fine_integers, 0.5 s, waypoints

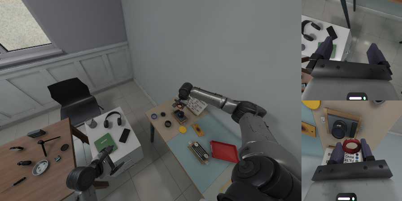R 421 -542 131, 0 0 -100, 97 23 0, 46. L 426 17 163, 13 -68 -72, -98 0 -18, 94. Base. Camera 217 -51 769, 48 -42 -77, -66 -75 0
42074,-54164,13069,19412,24638,-20,4596,42637,1662,16274,17663,-18991,8806,9400,0,0,0

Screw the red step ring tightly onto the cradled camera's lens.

38058,-53210,11477,6745,30663,73,4400,42622,1680,16288,17671,-18995,8808,9400,7,9,-1
